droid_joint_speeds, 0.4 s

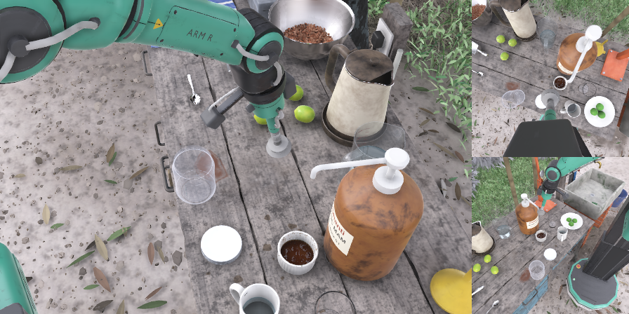R joints 83 31 11 85 0 38 0, 124 -552 366, 3 -25 -97, -99 -13 0, 40. Torso joints 941. Camera -313 -205 1039, 53 -32 -79, -51 -86 0

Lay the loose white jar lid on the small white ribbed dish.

[-0.15, -0.03, 0.30, 0.36, -0.03, -0.62, 0.06, 0.00, 0.000]
